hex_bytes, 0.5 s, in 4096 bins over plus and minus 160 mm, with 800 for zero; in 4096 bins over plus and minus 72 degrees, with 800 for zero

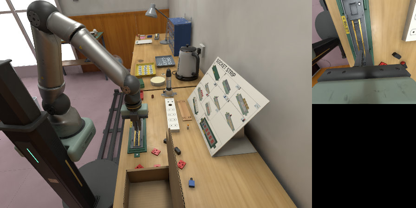R -115 516 538, 1 100 0, 100 -1 0, 7. Base. Camera 575, -3 58 81, 100 6 0

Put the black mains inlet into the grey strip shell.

649D627E0806801AB69AF800800800
